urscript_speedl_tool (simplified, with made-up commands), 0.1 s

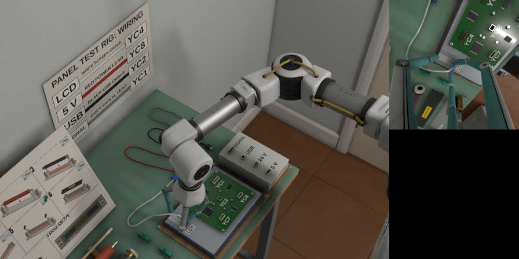R -20 1385 802, -6 100 4, 78 7 -62, 42, tips 0 -51 199, 13 -1 198, -18 1 201. Base. Camera 1437, 0 78 63, 100 0 0

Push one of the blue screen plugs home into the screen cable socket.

speedl(in_tool([-0.008, 0.006, 0.000, 0.00, 0.00, 0.00]), a=5)
rq_move(216)
set_thumb([0.000, 0.000, 0.000])
set_index([0.000, 0.000, 0.000])
set_middle([0.000, 0.000, 0.000])
set_base([0.000, 0.000, 0.00])
